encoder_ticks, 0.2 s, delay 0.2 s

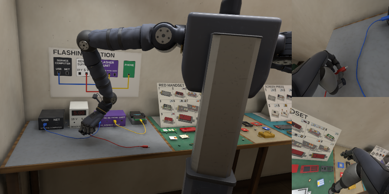R joints 71 44 -77 125 -137 89 -104, 492 -129 1115, 0 0 -100, 100 0 0, 96, tips 15 -12 123, 21 106 124, 4 106 125, -13 107 122, -28 104 102. L joints -9 86 -59 103 -128 65 11, 124 575 841, 8 12 -99, 86 -51 1, 1, tips 18 -34 106, 19 -56 108, 7 -45 63, -10 -43 56, -22 -41 51. Torso joints 852. Base. Camera -783 142 1341, 95 15 -27, 18 -98 8
2853,2553,1176,3472,485,3063,869,96,15,-12,123,21,106,124,4,106,125,-13,107,122,-28,104,102,1947,3029,1380,3219,588,2790,2174,1,18,-34,106,19,-56,108,7,-45,63,-10,-43,56,-22,-41,51,852,0,0,2048

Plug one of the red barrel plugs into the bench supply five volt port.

2853,2553,1176,3472,485,3063,869,96,15,-12,123,21,106,124,4,106,125,-13,107,122,-28,104,102,1949,3027,1377,3208,498,2778,2098,0,20,-51,96,23,-39,97,7,-45,63,-10,-43,56,-21,-41,52,852,0,0,2048
